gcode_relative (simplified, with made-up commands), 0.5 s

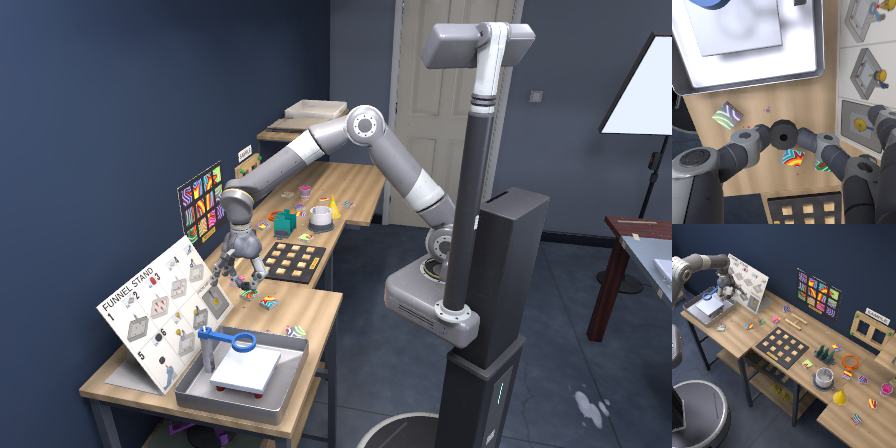R 502 389 201, 0 0 -100, 93 37 0, 23, tips 0 -24 175, 30 95 176, 0 22 177, -30 97 176. Base. Camera -509 1016 951, 64 -64 -43, -70 -71 1

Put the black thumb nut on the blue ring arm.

G91 G1 X-16.1 Y62.3 Z14.0 A-0.1 B-0.2 C46.1 S8.0
